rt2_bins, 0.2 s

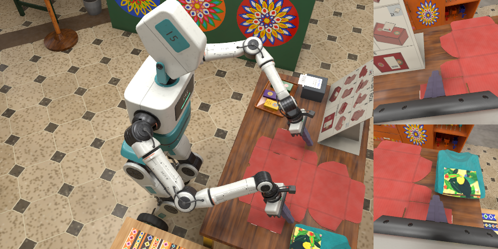R 693 -234 873, 56 -1 -83, -2 -100 0, 0. L 701 177 873, 57 -1 -82, -2 -100 0, 0. Base. Camera 544 -918 2233, -25 57 -78, 93 37 -2

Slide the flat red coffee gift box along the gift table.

0 128 128 118 128 128 128 255 128 127 118 128 128 128 255 128 128 128
